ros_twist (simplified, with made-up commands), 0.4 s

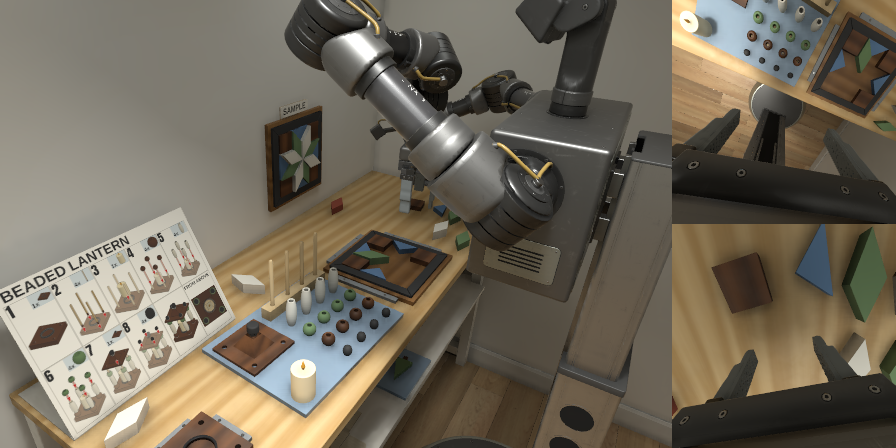R 503 -503 63, -1 0 -100, -99 -13 1, 73. L 298 59 353, 0 0 -100, 18 -98 0, 110. Base. Camera -61 939 779, 47 -75 -47, -84 -54 3

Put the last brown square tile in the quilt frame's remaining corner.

right_twist: {linear: {x: 0.084, y: -0.157, z: 0.002}, angular: {x: 0.01, y: -0.02, z: 0.08}}
right_gripper: {position: 0.073}
left_twist: {linear: {x: 0.000, y: 0.000, z: 0.000}, angular: {x: 0.00, y: 0.00, z: 0.00}}
left_gripper: {position: 0.110}
cmd_vel: {linear: {x: 0.000, y: 0.000}, angular: {z: 0.000}}
